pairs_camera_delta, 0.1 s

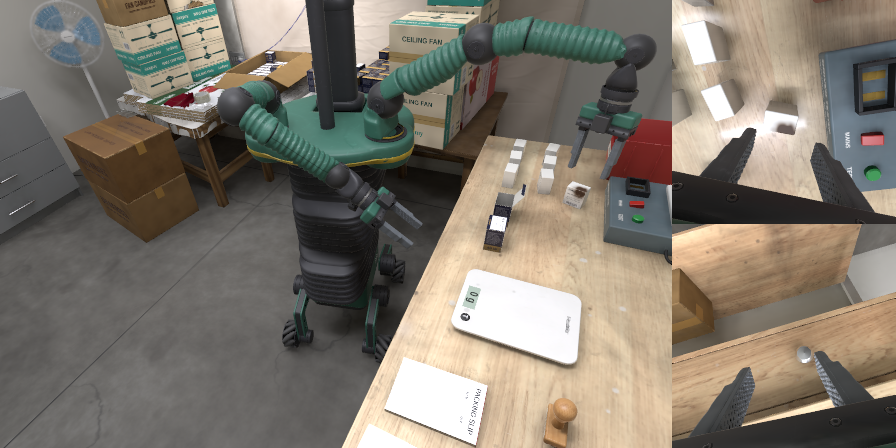R 210 26 1125, 79 60 7, 44 -65 62, 70. L 612 -136 986, -2 83 56, 64 44 -63, 64. Base. Camera 852, -9 -78 -62

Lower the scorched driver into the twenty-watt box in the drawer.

R: position x=+32 y=+25 z=+14 rotation rx=-5.1 ry=-2.4 rz=-5.9 | L: position x=+0 y=+0 z=+0 rotation rx=+0.1 ry=+0.0 rz=+0.0 | base forward=+0 left=+0 turn_left=+0.0
